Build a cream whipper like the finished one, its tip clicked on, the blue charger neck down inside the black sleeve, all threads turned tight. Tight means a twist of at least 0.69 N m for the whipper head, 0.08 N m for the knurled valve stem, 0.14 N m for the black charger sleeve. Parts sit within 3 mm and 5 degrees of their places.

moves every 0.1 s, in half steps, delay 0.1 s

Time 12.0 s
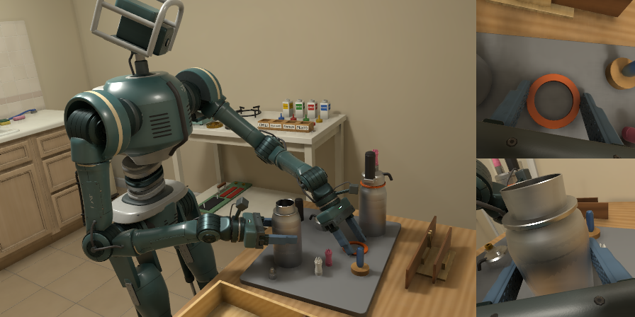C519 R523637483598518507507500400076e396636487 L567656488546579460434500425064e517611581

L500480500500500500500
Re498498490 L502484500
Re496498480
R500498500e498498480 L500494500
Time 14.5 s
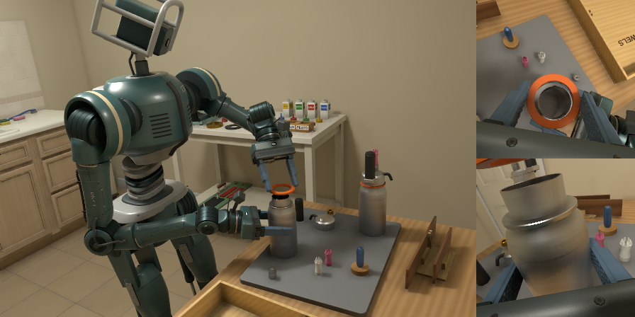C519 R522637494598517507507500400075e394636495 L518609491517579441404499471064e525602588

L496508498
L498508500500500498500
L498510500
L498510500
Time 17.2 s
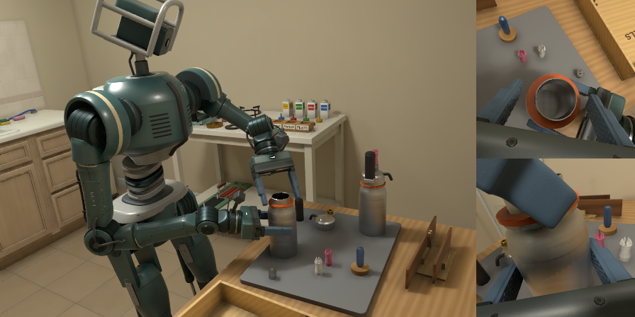C519 R522637494598517507507500400075e394636495 L517618491518579441404500471083e522606591

hold
L498490504
L496472514
L513464532508504500500
L539472551524512502500
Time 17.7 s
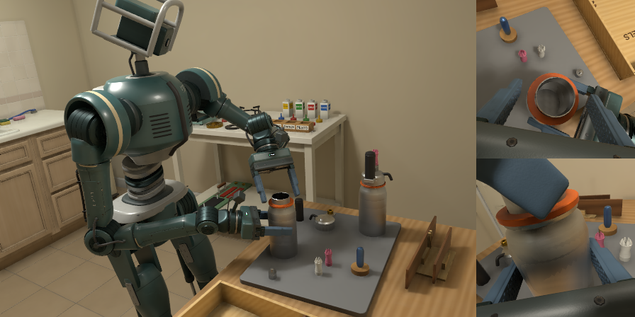C519 R522637494598517507507500400075e394636495 L517616492518579441404500471083e523605591

L559492563538518501500
L567512565546524503500
R500498500 L567530563552526507500
L563544561552528509500
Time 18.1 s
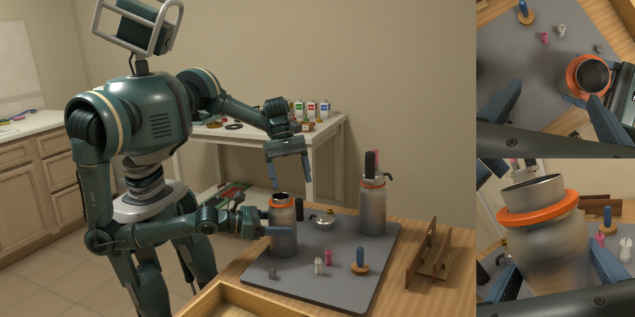C519 R522637494598517507507500400075e394636495 L528614505511592462401505484083e529595594

L563556557546526509500e516464498
L567568557536522507500e512472506
L561578549522514506500
L549586537510506502500
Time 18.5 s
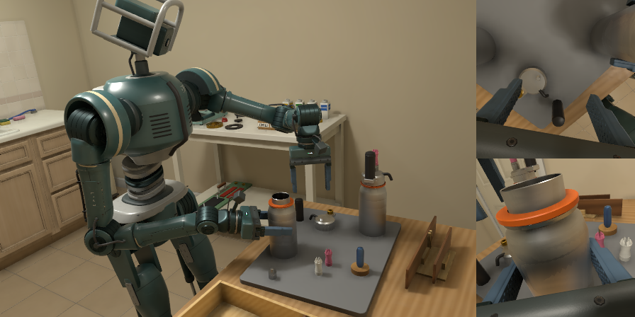C519 R522637494598517507507500400075e394636496 L543626518501600495400501504083e533588594

L532580523
L514560510
L504536502
L500516500
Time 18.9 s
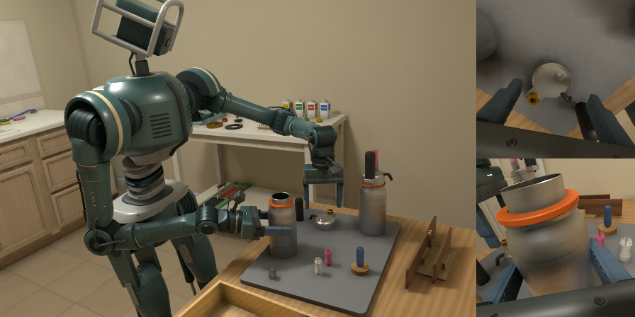C519 R522637494598517507507500400075e394636496 L551643524499600500400499507083e531591596

hold
hold
hold
L502516502500498500500
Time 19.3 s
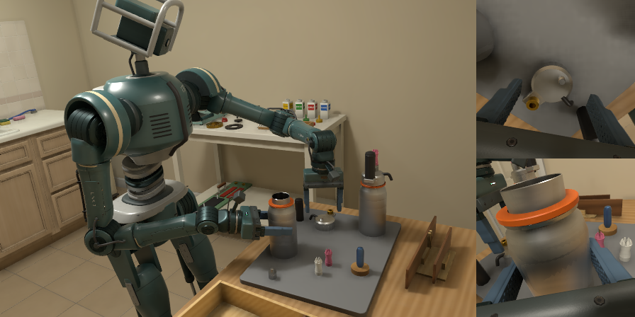C519 R522637494598517507507500400075e394636496 L551645524500600500400500507083e531592597

L504534506
L504544506
L504544504
L500536500
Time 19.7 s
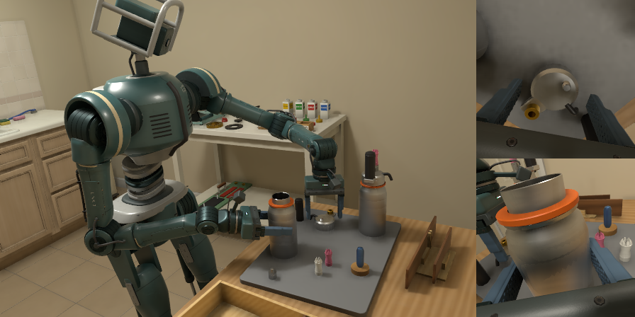C519 R522637494598517507507500400075e394636495 L552652525499600500400499506083e530594597

L500528500
L500516500
hold
hold
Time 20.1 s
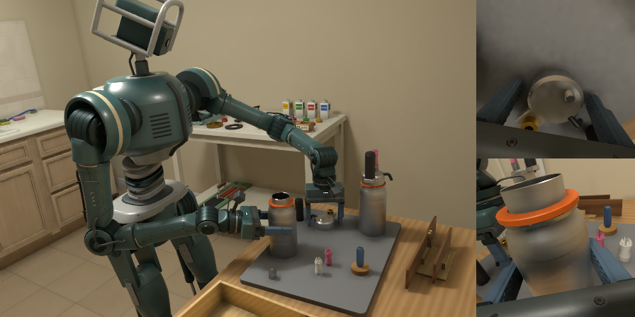C519 R522637494598517507507500400075e394636495 L552657525499600500400499507083e529596596

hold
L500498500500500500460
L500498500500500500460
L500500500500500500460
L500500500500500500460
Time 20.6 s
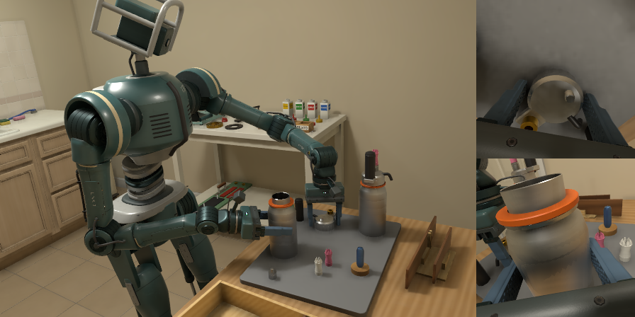C519 R522637494598517507507500400075e394636495 L552657525499600500400499507067e529596596

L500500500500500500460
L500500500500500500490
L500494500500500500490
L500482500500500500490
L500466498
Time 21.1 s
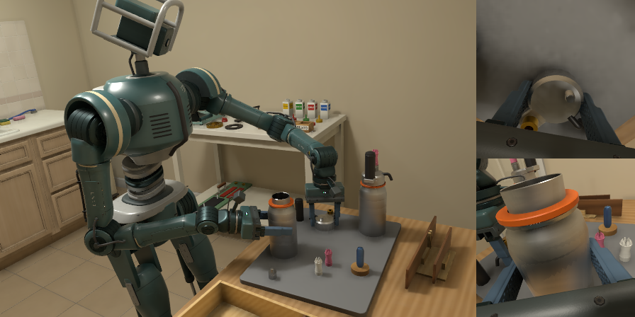C519 R522637494598517507507500400075e394636495 L552657525499600500400499507061e529596596

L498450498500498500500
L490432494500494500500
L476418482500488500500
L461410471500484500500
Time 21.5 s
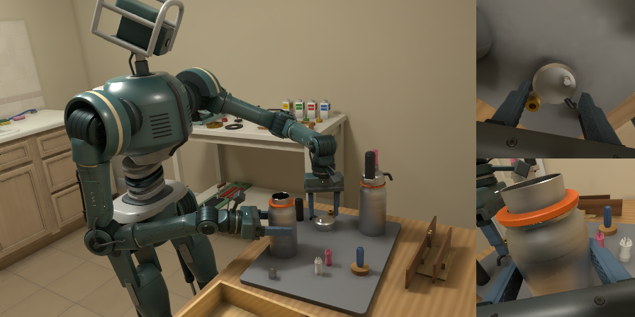C519 R522637494598517507507500400075e394636495 L551646524500600500400500504062e531593597

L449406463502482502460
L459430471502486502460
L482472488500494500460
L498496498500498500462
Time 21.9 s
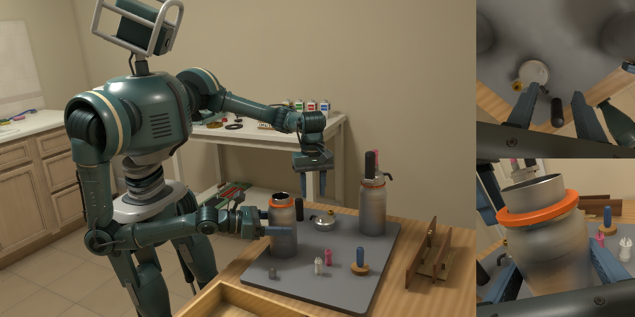C519 R522637494598517507507500400075e394636495 L542628517500600500400500492038e533588591

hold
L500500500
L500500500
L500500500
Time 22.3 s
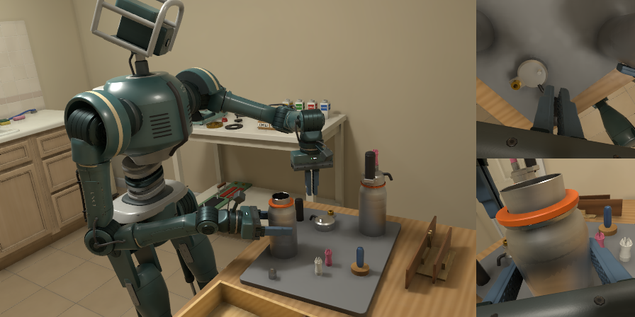C519 R522637494598517507507500400075e394636495 L542627517500600500400500491002e533587591

L504502504500502500540
L516510510500506500540
L528522518500510500540
L538534525500516500540
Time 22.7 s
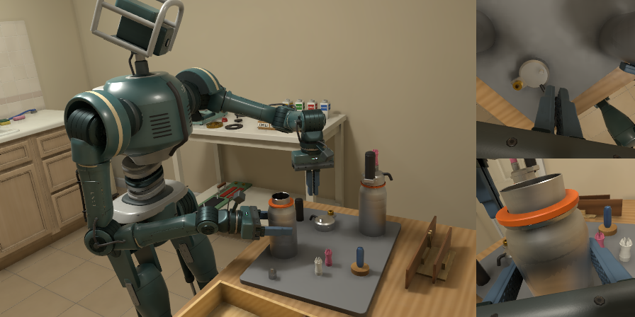C519 R522637494598517507507500400075e394636495 L543628518500600500400500493009e533587592

L540546527500520500540
L530558521500522498540
L516558512500516498540
L506546504500508500537
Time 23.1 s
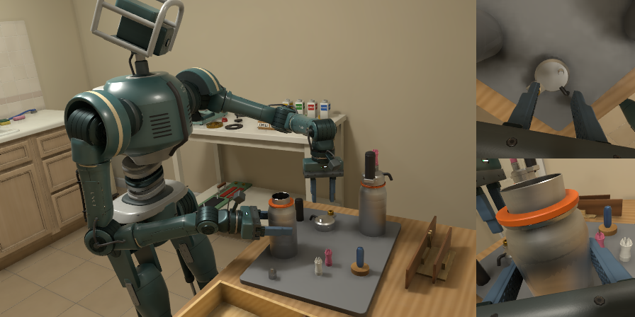C519 R522637494598517507507500400075e394636495 L551638523500600500400500508045e532589596

L502528500
hold
hold
hold
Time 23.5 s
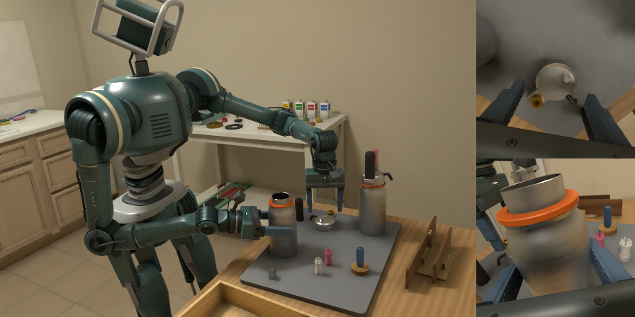C519 R522637494598517507507500400075e394636495 L552645524500600500401500511081e531591596

L498516500
L498534500
L498544500
L498544500
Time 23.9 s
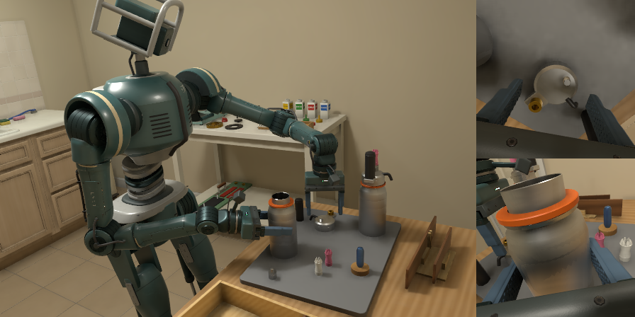C519 R522637494598517507507500400075e394636495 L552648523500600500401500511082e531592596

L498538500
L500526500
L500514502
hold
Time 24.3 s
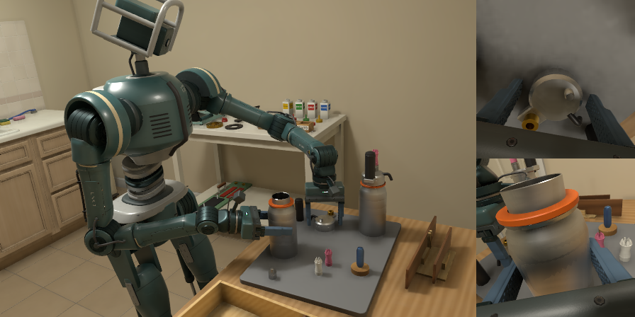C519 R522637494598517507507500400075e394636495 L552656523500600500401500511082e529595595

L500500500
hold
L500500500500500498460
L500500500500500498460
L500500500500500500460
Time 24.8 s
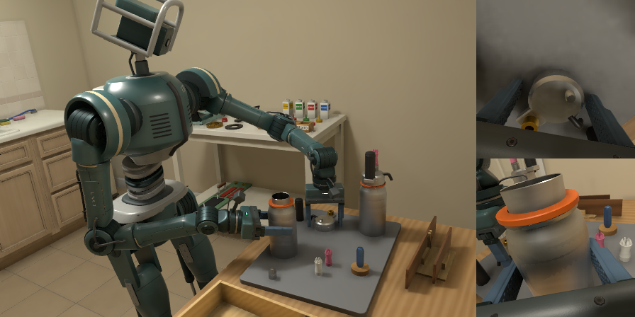C519 R522637494598517507507500400075e394636495 L551657523500600500401500511082e529596595

L500500500500500500460
L500498500500500500460
L500498500500500500490
L500496500500500500490
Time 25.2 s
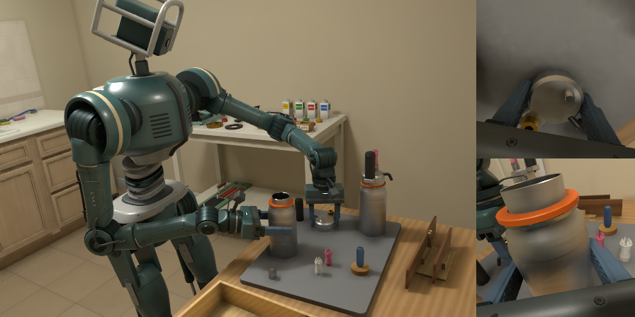C519 R522637494598517507507500400075e394636495 L551657523500600500401500511061e529596595

L500488500498500500490
L500474500
L500458500500498500500
L496442498500496500500
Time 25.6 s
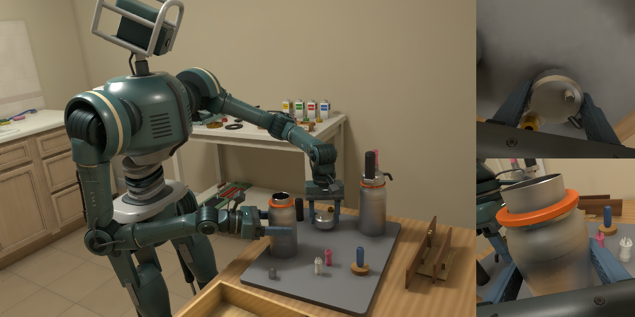C519 R522637494598517507507500400075e394636495 L552654524500600499401500511061e530595596

L482424488500490500500
L468412479502484502500
L455404467502480502500
L447404461500478500500
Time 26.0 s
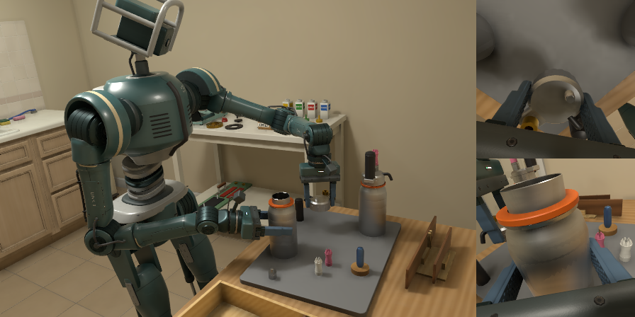C519 R522637494598517507507500400075e394636495 L547636520500600500400500501061e532590595

L441408457500480500500e517446462
L435412455500480502500e523416458
L429420451502478502500e515418448
L423432445500478502500e505428440
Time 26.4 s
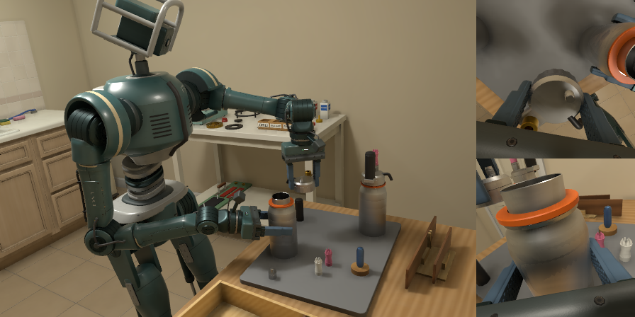C519 R522637494598517507507500400075e394636495 L534617511500600500401500485061e536578587

L425456445500480502500e497446440
L431478451500484500500e491472446
L449498465500490500500
L468508477
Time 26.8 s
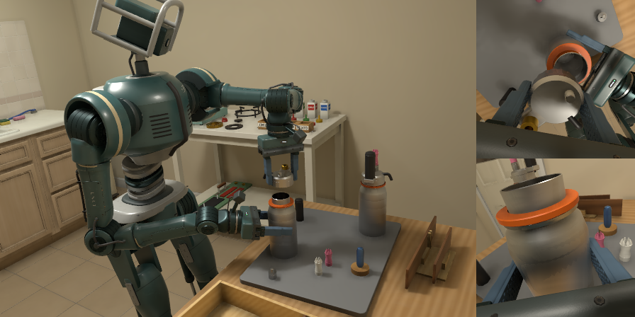C519 R522637494598517507507500400075e394636496 L518609500500600500404500472061e535567574

L484510488
hold
hold
hold
L504500492
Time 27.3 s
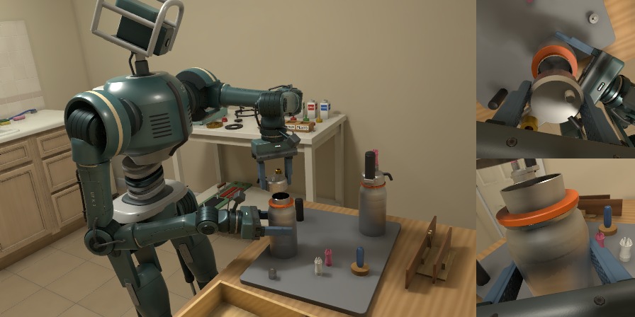C519 R522637494598517507507500400075e394636495 L515610498500600500404500471061e534567570

L510502486
L510504482
L510506484
L508508490
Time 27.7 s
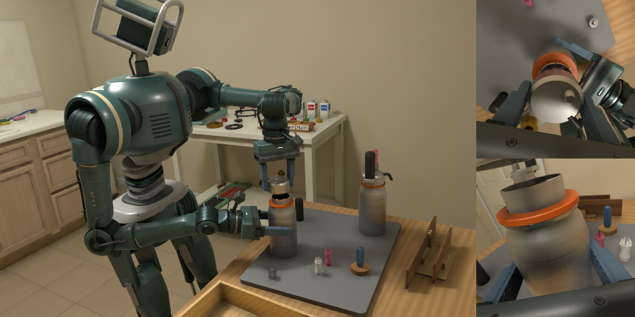C519 R522637494598517507507500400075e394636495 L516611495500600500404500471061e533567568

L504508494
L502510496
L500512498
L498512500
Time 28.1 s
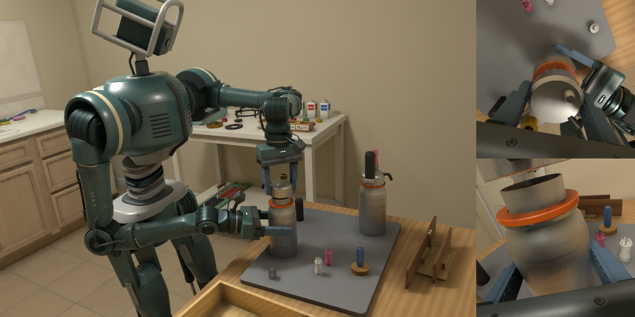C519 R522637494598517507507500400075e394636495 L518613493500600500404500471061e533568567

L498514500
L500514502
L500520502
hold
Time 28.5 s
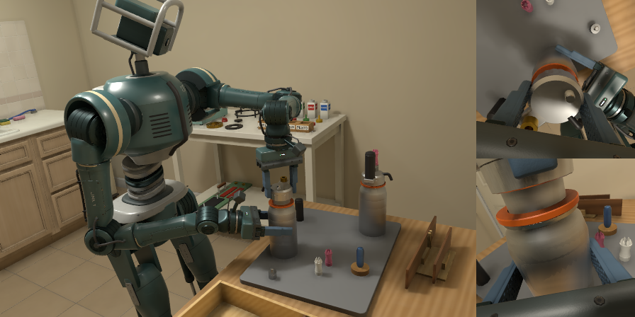C519 R522637494598517507507500400075e394636496 L518615493501600500404501471061e533569567

L500518502
hold
hold
L500504500500546500500
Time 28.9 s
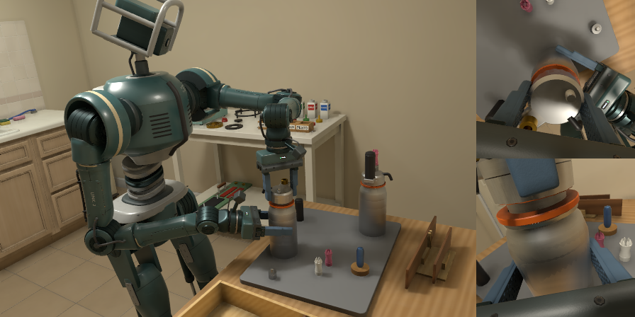C519 R522637494598517507507500400076e394636495 L518617493501600499404500471061e533570567

L500502502500596500500
L500502502500614500500
L500500500500614500500
L500500500498612498500
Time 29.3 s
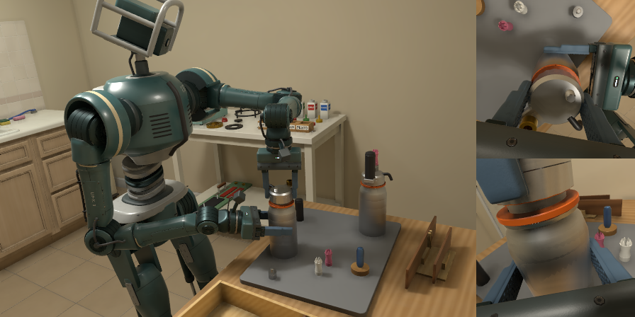C519 R522637494598517507507500400075e394636496 L518617493500600499404500527061e533569567

L500500500498614498500
L502500500498614498500
L502500500498614498500
L502500500498614498500
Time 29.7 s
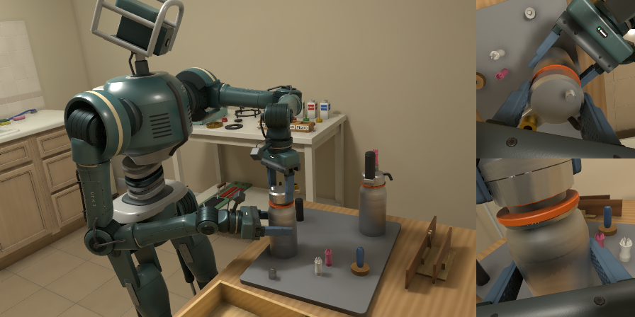C519 R522637494598517507507500400075e394636495 L518617493500600500458500591061e533567567

L502502498498614498500
L502502498496614498500
L502502498496614498500
L502502498496614498500
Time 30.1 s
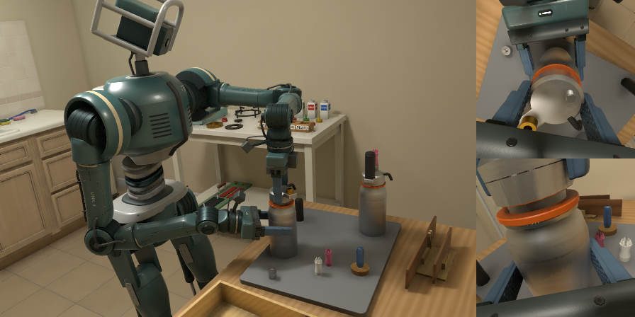C519 R522637494598517507507500400075e394636496 L518617493499600500542500591061e533566567

L500502498496614498500
L500502498496614498500
L500502498496606498500
L500502498496566500500
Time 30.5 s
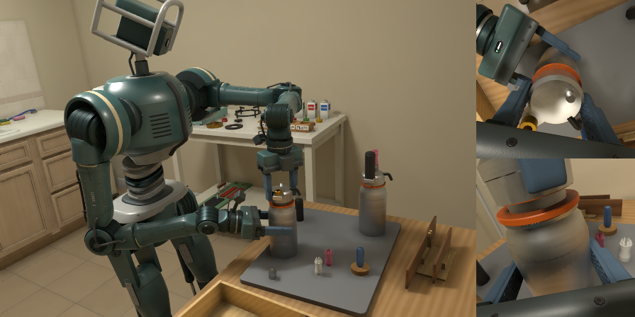C519 R522637494598517507507500400075e394636496 L518617493500600501596500527061e533565567

L500502498498524500500
hold
hold
L500502498498498500517
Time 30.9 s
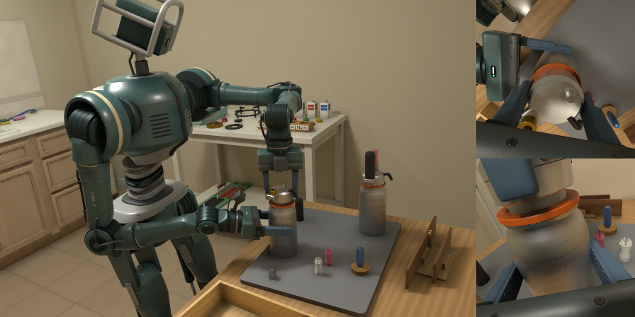C519 R522637494598517507507500400075e394636496 L518617493500600501600500497061e533564567

hold
hold
hold
L500496500
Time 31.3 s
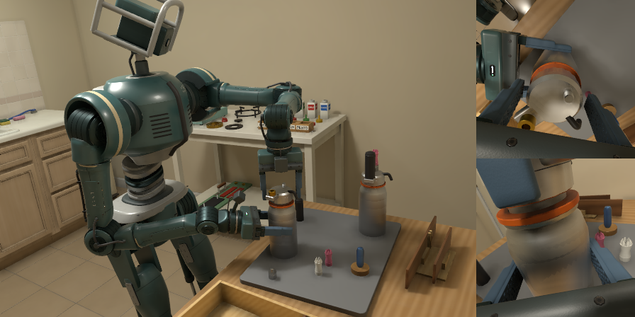C519 R522637494598517507507500400075e394636495 L518617493500600500600500498078e533564567

L498480502
L498464502500498500500
L498458500500488500500
L500460500500472500500
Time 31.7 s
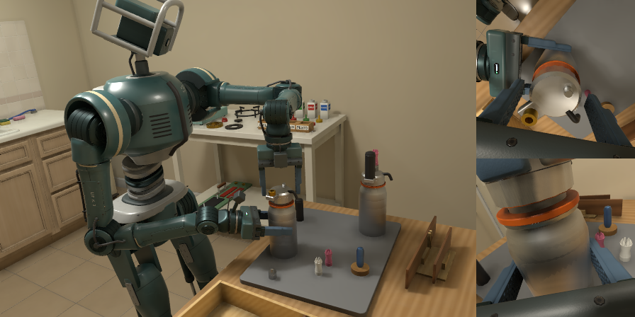C519 R522637494598517507507500400075e394636495 L518614493500600500600500498078e533562567

L500472500502438502500
L500484500502404502500
L498494500502388502500
L498500502502386500500
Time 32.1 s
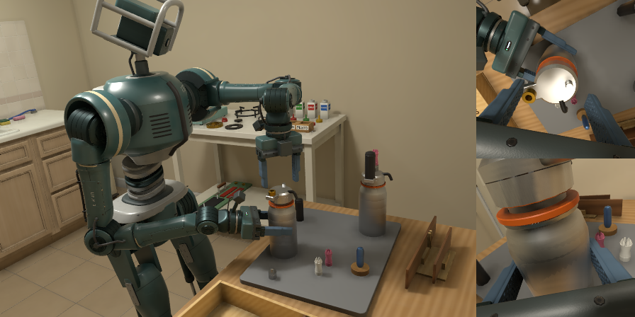C519 R522637494598517507507500400075e394636495 L518607493500600500590500543078e533559567

L500502502502386500500
L500500500502384502500
L500500500502386502500
L500500500502386502500
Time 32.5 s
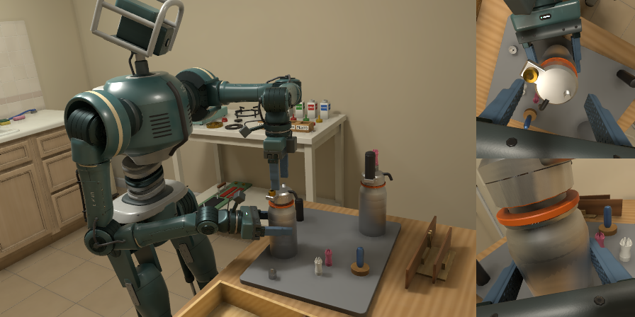C519 R522637494598517507507500400075e394636495 L518607493501600500536500593078e533559567

L500500500502386502500
L500500500502384502500
L500500500502384500500
L500500500502386500500
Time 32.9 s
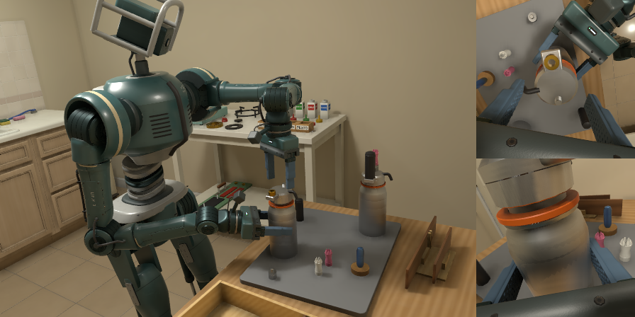C519 R522637494598517507507500400075e394636495 L518607493500600500442500582078e533560567

L498500500502386502500
L498500500502384502500
L500500500502386502500
L500500500502386500500
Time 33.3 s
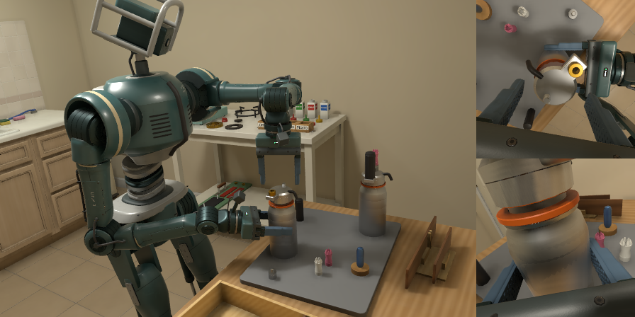C519 R522637494598517507507500400075e394636495 L518607493500600500400500508078e533560567

L500500500504384500500
L500500500502386502500
L500500500502386502500
L500500502502384502500
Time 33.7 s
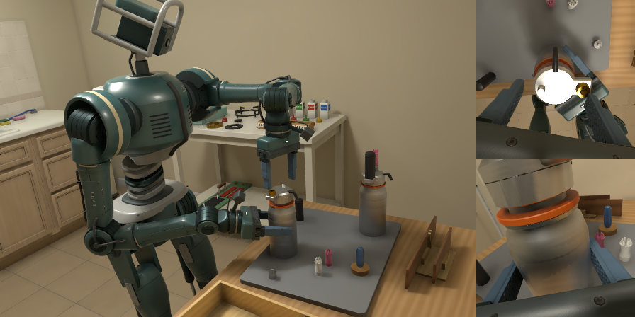C519 R522637494598517507507500400075e394636495 L518607493500600500429500429078e533560567

L498500500502386500500
L500506500502392500500
L500520500502422500500e498520496
L500532500502456502500e498526498
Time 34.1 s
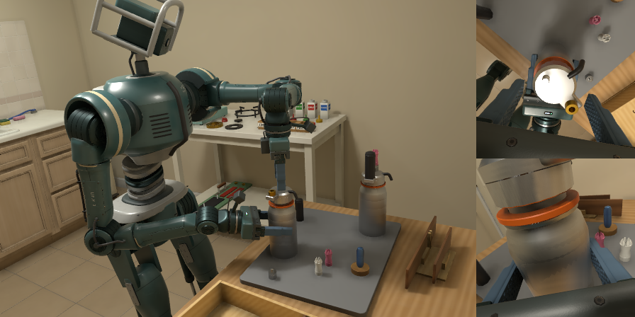C519 R522637494598517507507500400075e394636495 L518607493500600500507500400078e533560567

L500534500500482500500
L500532500500496500500
L500526500
L500518500
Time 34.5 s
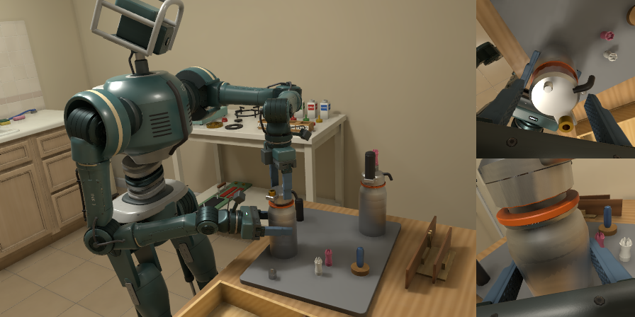C519 R522637494598517507507500400075e394635495 L518614493500600500527500404078e533565567

hold
hold
hold
L500500500500500500460
L500500500500500500460
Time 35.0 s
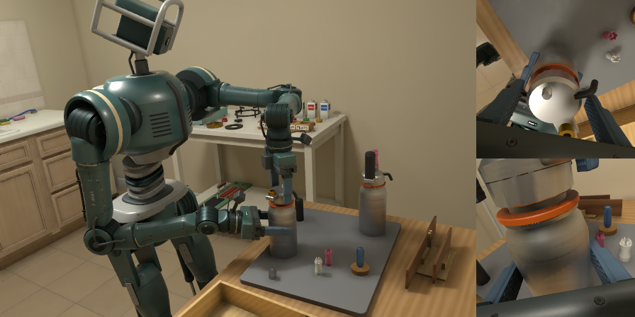C519 R522637494598517507507500400075e394635495 L518617493500600500526500404078e533566567

L498500500500500500460
L498500500500500500460
L500500500500500500460
L500500500500500500490
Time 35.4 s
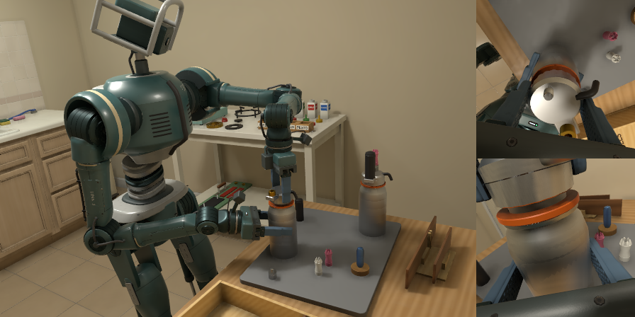C519 R522637493598517507507500400075e394635495 L518617493500600500526500404062e533566567

L500500500498524500490
L500500500498568498490
L500500498498600498500
L500500498496610498500
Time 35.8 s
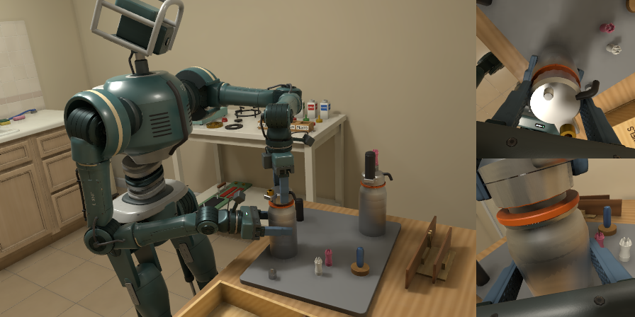C519 R522637494598517506506500400075e394636496 L518617493500600500503500400061e533566567

L500500498496610498500
L500500498496610498500
L500500498496610500500
L500500498494610500500
